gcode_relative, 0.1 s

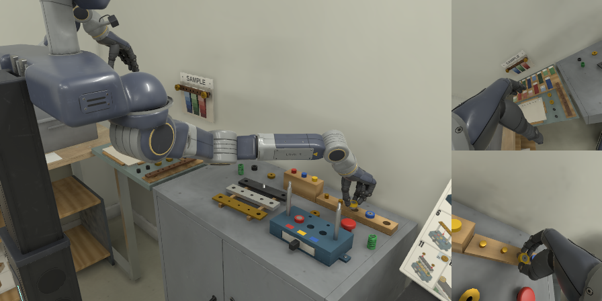R 670 -363 959, 0 0 -100, 97 -24 0, 20, tips 15 29 125, 23 64 126, 6 64 125, -10 42 57, -22 41 51. L 323 330 1303, 0 -1 -100, -97 -26 0, 96, tips 15 12 123, 21 -106 124, 4 -106 125, -13 -107 122, -28 -104 102. Base. Camera -254 -840 1555, 61 69 -40, 74 -67 -2

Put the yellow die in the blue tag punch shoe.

T1 G91 G1 X-21.6 Y2.3 Z5.0 A0.0 B0.0 C0.0 S5.5
T1 M100 (index) 0.2 -1.2 -1.2
